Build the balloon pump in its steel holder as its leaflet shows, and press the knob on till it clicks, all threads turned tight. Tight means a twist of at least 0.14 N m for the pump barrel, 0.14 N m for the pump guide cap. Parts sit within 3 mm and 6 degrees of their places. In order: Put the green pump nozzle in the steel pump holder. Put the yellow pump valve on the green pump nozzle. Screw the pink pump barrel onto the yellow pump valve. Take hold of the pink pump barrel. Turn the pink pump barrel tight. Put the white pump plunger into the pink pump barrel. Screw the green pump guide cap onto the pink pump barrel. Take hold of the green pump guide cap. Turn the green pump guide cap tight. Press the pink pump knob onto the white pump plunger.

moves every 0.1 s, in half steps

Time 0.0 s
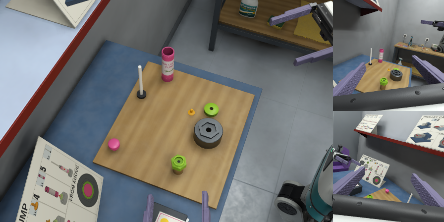C557 R574695434406507466466489593128e672743498 L505737343507507600596471496128e562776270

hold
B505500506
B518500520
B534501537
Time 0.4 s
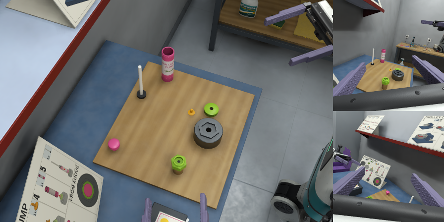C557 R568695433408506463462489592128e666743500 L502737340502507600596471500128e562776270

L494504500 B544502548
R494502500 B545502549
L501500498 B536501540
B521501524
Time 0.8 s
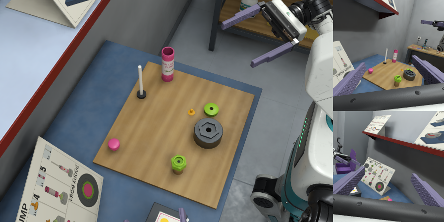C557 R542696430414507450450489586128e630743510 L490738329489507599595471512128e559776268

hold
L504496501
hold
hold
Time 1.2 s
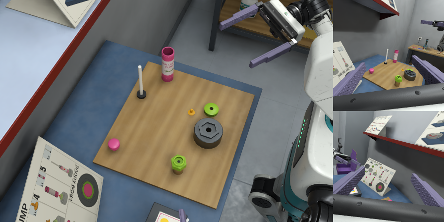C557 R542695430414507450450489586128e627743511 L490737329489507599595471513128e559776267

L498502500
hold
hold
L506514519494500501460
L514528542486502503460
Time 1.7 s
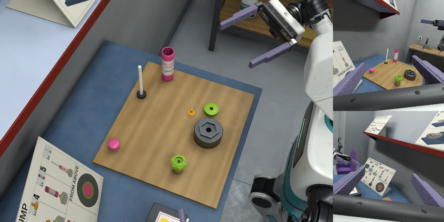C557 R542695430414507450450489586128e627743511 L491738331489509599595471513128e560776267

L523542563478504504460
L525552576475504505460
L529558582473502507467
L529558582471504508500
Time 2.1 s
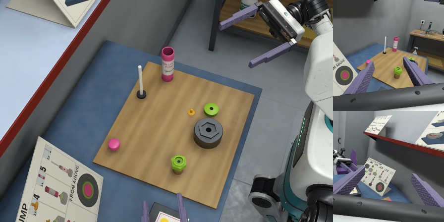C557 R542695430414507450450489586128e627743511 L496749346490526596596478516069e561777267

L529558582471504506500
L529558582471504506500
L529558582473504507500
L529558582473502507500e463478507
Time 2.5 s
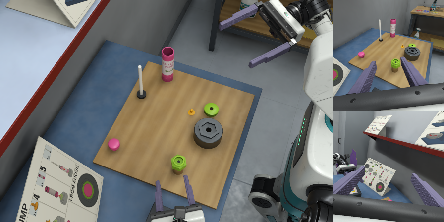C557 R542695430414507450450489586128e627743511 L503762365492546588598487516067e557772265

L526558580471502506500e449484520
L524558579471504506500
L519562574473504507500
L511566567475502507500
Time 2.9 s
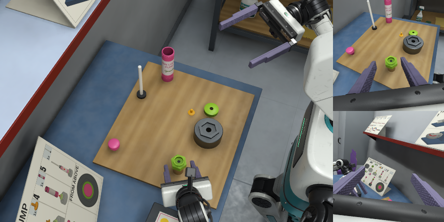C557 R542695430414507450450489586128e627743511 L508776382491564576599496515067e545770273

L504556550480502504500
L498542531484502503500
L499522515
hold
